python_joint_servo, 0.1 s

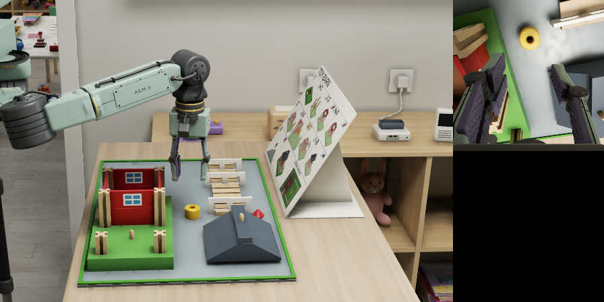R joints 65 98 -77 103 101 -100 -49, 701 -106 130, 0 0 -100, 100 -1 0, 50. Torso joints 604. Base. Camera 971 -1671 815, -11 92 -37, 99 13 2
arm.servo_j([1.132, 1.717, -1.344, 1.796, 1.767, -1.753, -0.864])
arm.gripper.move(0.050)
torso.move(0.604)
base.move(0.000, 0.000, 0.000)

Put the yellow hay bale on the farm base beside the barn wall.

arm.servo_j([1.116, 1.672, -1.406, 1.834, 1.713, -1.699, -0.918])
